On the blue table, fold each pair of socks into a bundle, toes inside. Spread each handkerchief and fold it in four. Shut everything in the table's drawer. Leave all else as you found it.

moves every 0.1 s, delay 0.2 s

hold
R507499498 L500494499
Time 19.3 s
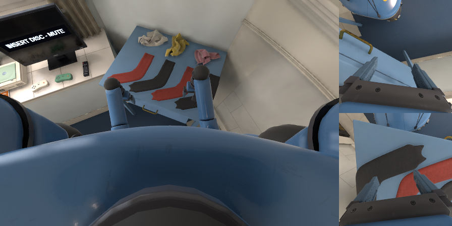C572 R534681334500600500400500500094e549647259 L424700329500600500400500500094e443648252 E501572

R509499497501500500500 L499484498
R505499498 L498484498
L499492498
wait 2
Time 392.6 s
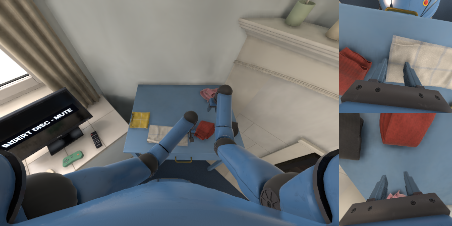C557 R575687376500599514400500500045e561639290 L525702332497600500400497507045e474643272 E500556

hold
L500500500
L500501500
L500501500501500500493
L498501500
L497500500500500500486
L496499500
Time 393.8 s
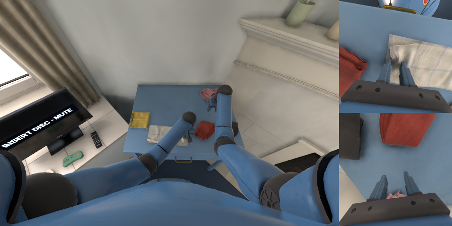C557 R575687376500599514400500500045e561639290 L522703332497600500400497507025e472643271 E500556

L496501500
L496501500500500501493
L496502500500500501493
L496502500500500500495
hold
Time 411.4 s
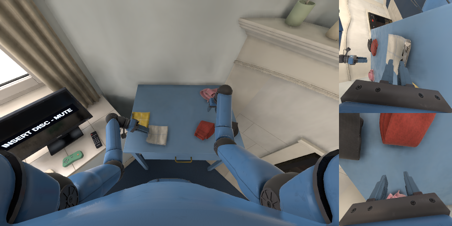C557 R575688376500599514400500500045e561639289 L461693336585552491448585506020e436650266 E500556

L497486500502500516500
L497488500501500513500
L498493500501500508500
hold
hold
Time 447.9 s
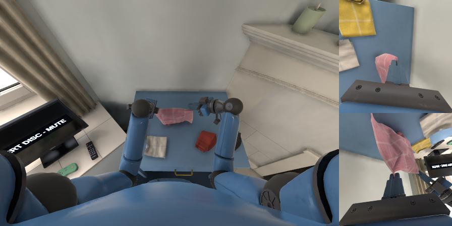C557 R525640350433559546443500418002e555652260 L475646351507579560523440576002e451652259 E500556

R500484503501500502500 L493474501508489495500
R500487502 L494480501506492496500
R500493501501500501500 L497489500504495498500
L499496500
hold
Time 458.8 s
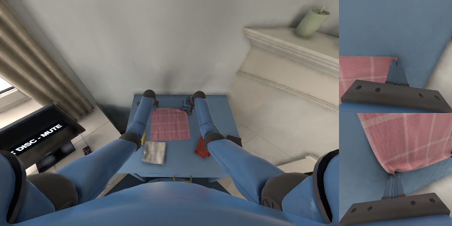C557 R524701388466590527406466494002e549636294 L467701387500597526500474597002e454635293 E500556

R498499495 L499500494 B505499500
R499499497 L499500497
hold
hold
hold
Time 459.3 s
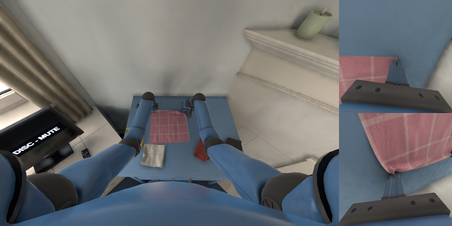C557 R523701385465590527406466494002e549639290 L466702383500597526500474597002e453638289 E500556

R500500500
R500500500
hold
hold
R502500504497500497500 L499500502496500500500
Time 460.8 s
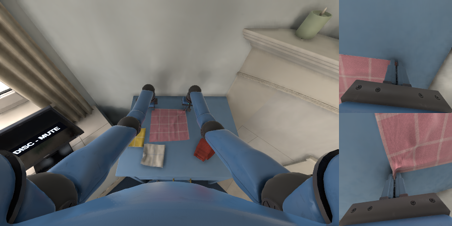C557 R528702390485598514401485497015e545627305 L464702390500600509499491600014e454622308 E500556

R505500501499499495504 L501499506500500500504
R503499499499497496500
R502497499499493496500 L500498500499500500500
R500496499499488496500 L500496499
R498494498499484497500 L500494499499500500500
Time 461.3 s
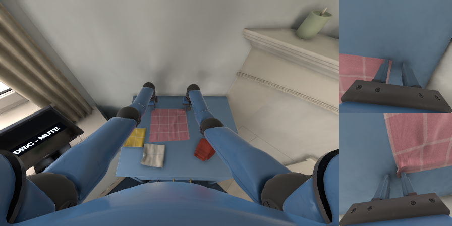C557 R531702390493599511400494496031e544624307 L465702393500600509499491600037e455614314 E500556

R498493497499483497500 L500494498
R498492498499483497503 L500491497498500500500
R497491498499484497500 L500490497
R497489498499485498505 L500490498499500500500
R497490497498486498500 L500491497499500500500
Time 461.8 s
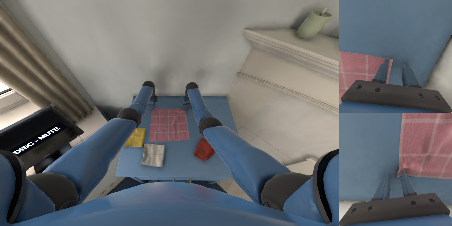C557 R530699389497600508405500468031e543623307 L465699392500600506499494600037e455615313 E500556

R497491498499487498500 L500491498499500500500
R498492498500489498500 L500493498499500500500
R499495498499491499500 L500495498499500500500
R499497499 L500497499
hold
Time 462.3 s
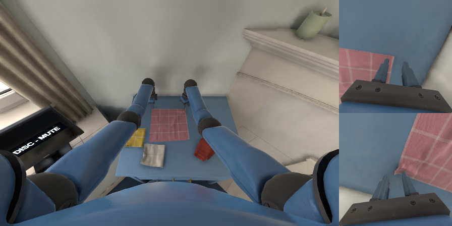C557 R529694388500600506416503445036e542624307 L465694391500600504499496600037e454618311 E500556

hold
hold
R499500500500498499500
R499500500500496499500
R499500500500495500500 L501500499
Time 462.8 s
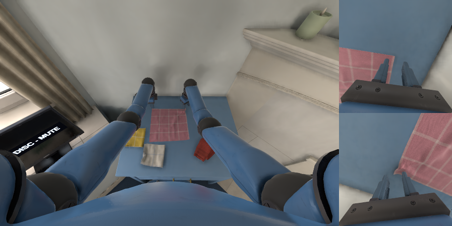C557 R529693388500600505419503442036e542623307 L465694391500600504499496600037e454618311 E500556

R499500500500495500500 L501500498499500500500
R499500500500494500500 L501500498
R498500500500494500500 L501500499
R498500499500495500500 L501501498
R498500499500494500500
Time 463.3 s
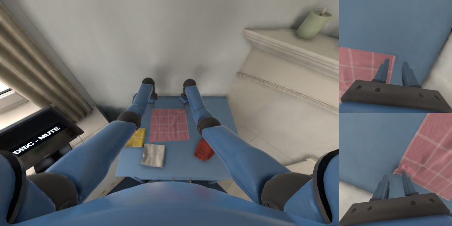C557 R528694388500600505425503434036e541623307 L465694390500600503499497600037e454618311 E500556

R498500499499494500500 L501500498
R498500500499494500500 L501500498500500500497
R498501500500493499500 L501500498
R498501500500492499500 L501500498
R498500500500492500500 L501500498499499500500
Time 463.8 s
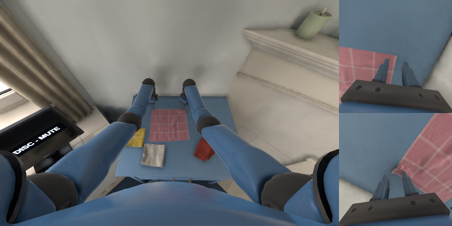C557 R527694388499600504433502425036e541622308 L465694389500600503499497600037e455619310 E500556

R498500500500492500500 L501500498
R498501499499491500500 L501500499
R498501499499490500500 L501501498
R498500500500489500500 L501501498
R498501499500489499497 L501501498
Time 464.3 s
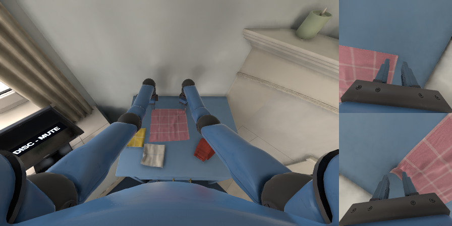C557 R526694388499600503447502415036e540621309 L466695388500600502498498600034e455619310 E500556

R498501499499488499500 L501501498499500500500
R498501499499487500500 L501501498
R499501500500486500500 L501501499
R499502500500485500500 L500501499
R499502499499484499500 L500501499499499500500
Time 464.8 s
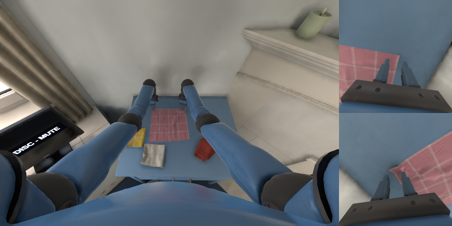C557 R525695388499600502468502405033e539620310 L467695388500600501498499600034e455619310 E500556

R499501500499484499500 L500502499
R499502500499484500500 L500502499
R500504499499485500500 L500503499
R500507500500491500500 L500506500
R500510500500497500500 L500510500
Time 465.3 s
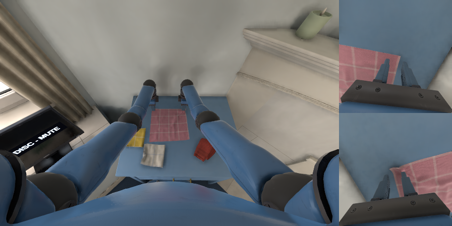C557 R524697388500600500497500400033e539617311 L467697387500600500497500600034e455619310 E500556

R500512500 L500513500
R500511500 L500511500
R500506500 L500506500
hold
hold
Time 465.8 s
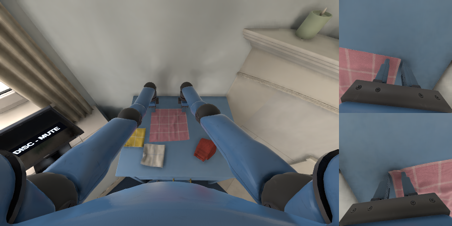C557 R524702388500600500503500400033e538611316 L467702387500600500497500600034e456615313 E500556

hold
R500500499
R500501500 L500501500
R500503500500500500495 L500501500499500499494
R500503499 L500501498
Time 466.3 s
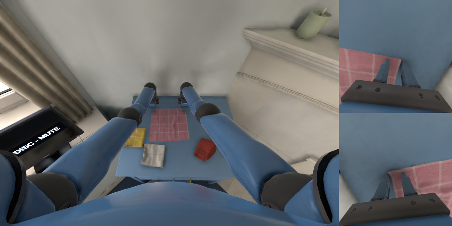C557 R524702388500600500503500400033e538610316 L467702387500600500497500600034e456614313 E500556

R500503497500500500490 L500501497500500500489
R500502497 L501500496
R500503496500500500495 L500499497500500500489
R500503495 L500500497
R500504496500500500495 L500502497500500500495
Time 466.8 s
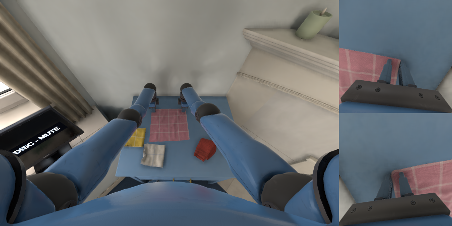C557 R524704387500600500503500400018e538610316 L467703386500600500497500600018e456616313 E500556

R500504496 L500502497
R500504496500500500493 L500502498500500500494
R500504494500500500494 L500502497500500500494
R500504494500500500495 L500503496
L500503496
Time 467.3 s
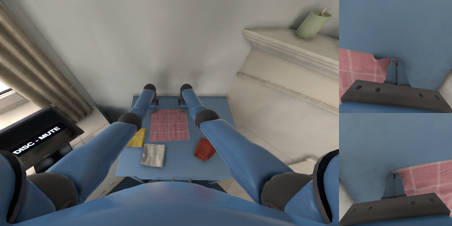C557 R524704386500600501503501400003e538616313 L467703385500600500497500600006e455619310 E500556

hold
L500503499
L500502499
R501503498
hold
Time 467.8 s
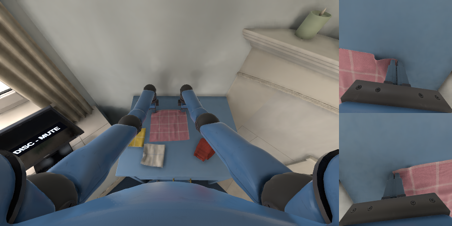C557 R524704385500600501503501400002e539619310 L467703384500600500497500600006e455621309 E500556

hold
hold
hold
R500498496 L500497498500500500500
R501492494500500500500 L500491495501500500500
R501486493502499500500 L501486492503500500495
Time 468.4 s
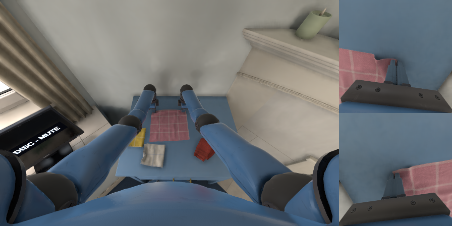C557 R524703385500600501503501400002e539620310 L467703384500600500497500600005e455622308 E500556

R501482492 L501483491503500501500
R500484491502500500500 L500485492502500501500
R500487494 L499488494502500500500
R500494497 L500494497
R500498500500500500500
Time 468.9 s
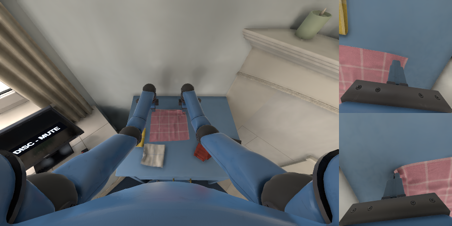C557 R524696381500600504503504400002e540629301 L467695380500600504497496600000e454631300 E500556

hold
hold
hold
L500500502500500500513
L501501506499500500525
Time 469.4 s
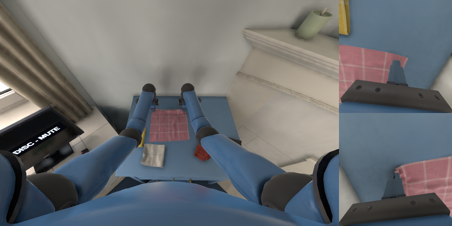C557 R525695380500600504503504400002e540631299 L467695379500600505497495600000e454632298 E500556

L501502509
L501503510499500500538
L500503509498500500500
L500503507
L500507504
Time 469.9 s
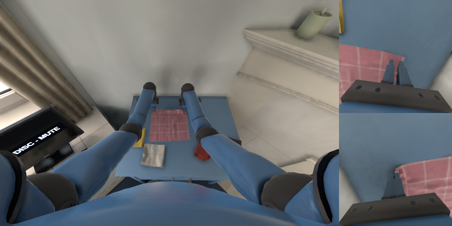C557 R525695380500600504503504400002e540631299 L468696383500600503497497600020e455628302 E500556

L500512502
L500513502
L500512502
L500507501
L500502500
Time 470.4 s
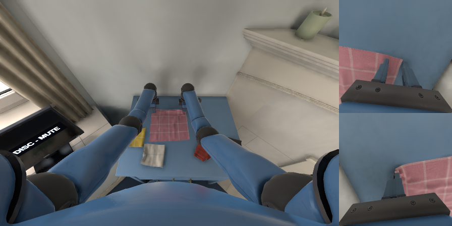C557 R525695380500600504503504400002e540631300 L467701385500600502497498600038e455622308 E500556

hold
hold
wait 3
L500501500
hold
L500501500
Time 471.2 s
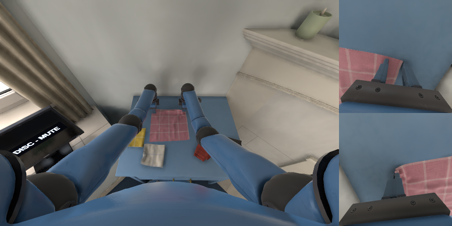C557 R525695380500600504503504400002e540631299 L467703385500600502497498600038e456621309 E500556

L500501499500500500495
L500501498
L500502497500500500490
L500502497
L500502497500500500490
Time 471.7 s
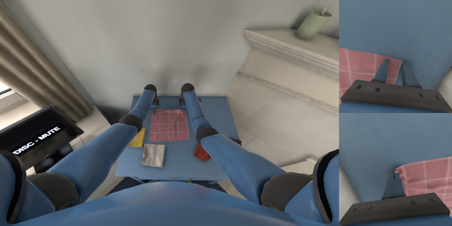C557 R525695380500600504503504400002e540631300 L467703385500600502497498600038e456621309 E500556

L500502497
L500503497500500500495
L500503497
L500503496500500500495
L500503496
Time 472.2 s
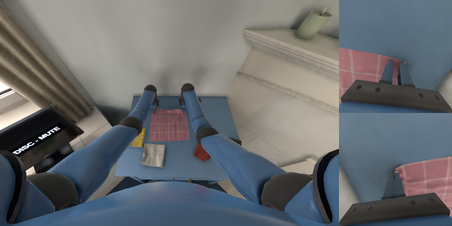C557 R525695380500600504503504400002e540631300 L467703384500600502497498600018e455623307 E500556

L500503496500500500494
L500503496500500500494
L500503496500500500495
hold
hold
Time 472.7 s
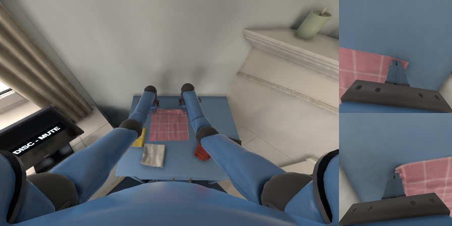C557 R525695380500600504503504400002e540631300 L468703383500600502497498600003e455625305 E500556

L500504498
hold
L500503499
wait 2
L500495501498500499510
L501491502497500499517
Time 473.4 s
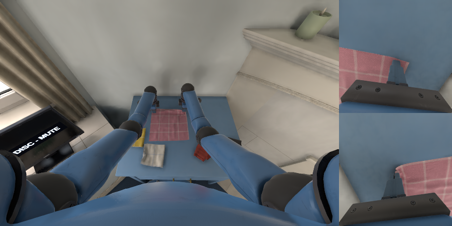C557 R525695380500600504503504400002e540631300 L468703382499600502497498600000e455626304 E500556

L501493504
L501498503500500500523
L500499505500500500500
L500499505500500500515
L500499504
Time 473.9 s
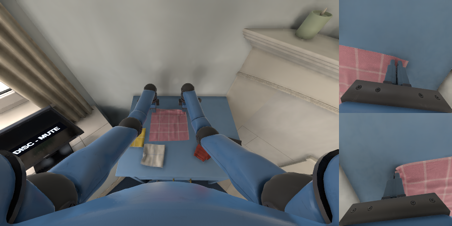C557 R525695380500600504503504400002e540631299 L468701383500600499497501600015e455623306 E500556

L501500504
L500503503
L500504501
L500503500
hold
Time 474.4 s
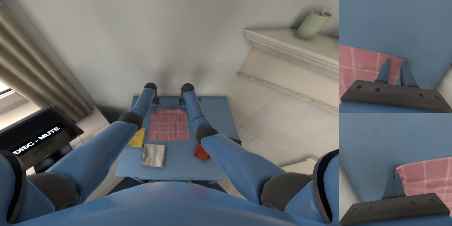C557 R525695380500600504503504400002e540631299 L468702385500600499497501600030e456618311 E500556

hold
L500500500
L500501500
L500502500
L500503500
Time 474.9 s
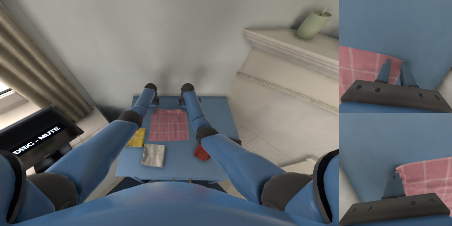C557 R525695380500600504503504400002e540631300 L468703386500600499497501600030e456617311 E500556

L500503499500500500496
L500503499
L500504499
hold
L500504499499500500496
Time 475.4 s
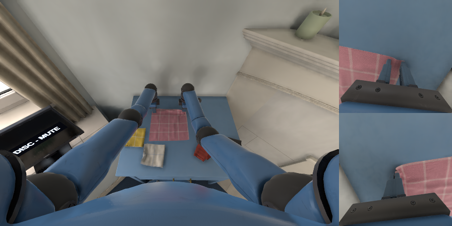C557 R525695380500600504503504400002e540631300 L468703386500600500497500600026e456616313 E500556

hold
L500504498500500500495
hold
L499504497499500500496
hold
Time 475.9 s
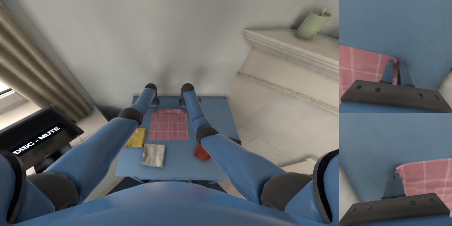C557 R525695380500600504503504400002e540631300 L468703386500600500497500600017e456615313 E500556

L500503498500500500493
L500503498500500500493
hold
L499504498499500500495
hold
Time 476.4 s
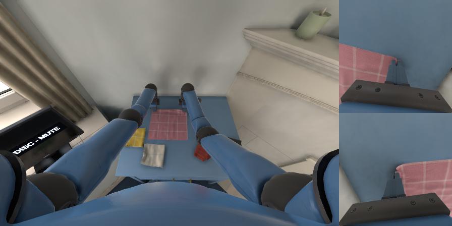C557 R525695380500600504503504400002e540631300 L468703386500600500497500600003e456616313 E500556

L499503498
hold
hold
hold
L500504499
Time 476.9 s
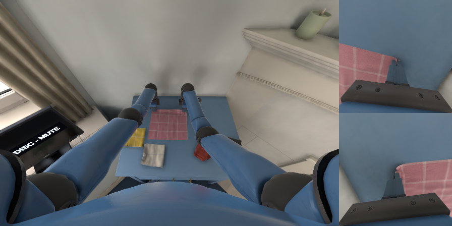C557 R525695380500600504503504400002e540631300 L468703386500600499497501600002e456615313 E500556

hold
hold
L499503498
hold
hold
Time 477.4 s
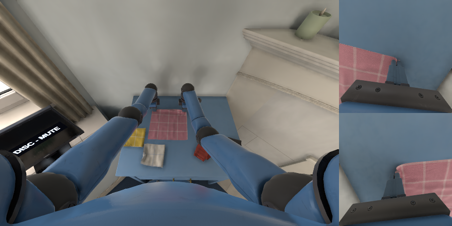C557 R525695380500600504503504400002e540631300 L468703386500600499497501600002e456613314 E500556

hold
R500498499501501500500 L500497497501501500500
R500497499501502500500 L499491494502502500500
R500497498502502500500 L499484491504503500500
R500495497502503500500 L499477488505503500500
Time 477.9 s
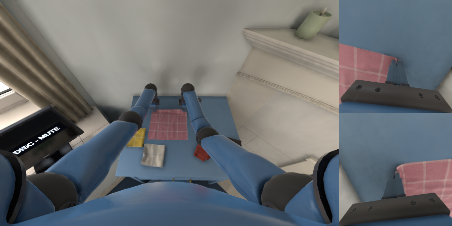C557 R525695380500600505502505400002e540631299 L468702385500600500498500600002e456618311 E500556

R500494495503503500500 L499476486505503500500
R500492494504503500500 L499478486506503500500
R500490491506502500500 L500480485507502500500
R500486486507501499500 L500482483507501500500
R500483481508500499500 L499484481507500499500
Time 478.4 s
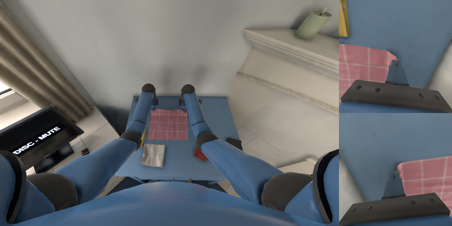C557 R525691378500599511497511401002e541635294 L468691379501599511503489599002e454634295 E500556

R499483479508500500500 L499486480508500499500
R499487478508500500500 L499488480509500500500
R499491478509500500500 L499491480509500500500
R499493478510500499500 L498493479510500500500
R499494478511500499500 L498494478511500500500
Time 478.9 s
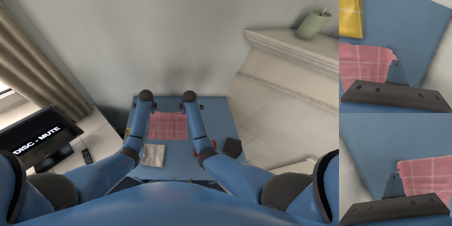C557 R524683367501596526497526404002e543645279 L467683369501596526503474596002e452645279 E500556

R499495478510500500500 L499496478510500499500
R500497478510500500500 L499497478510500499500
R500500478509500499500 L499500478509500500500
R500504478508500499500 L499503478507500500500
R499508478507500500500 L499507479507500500500
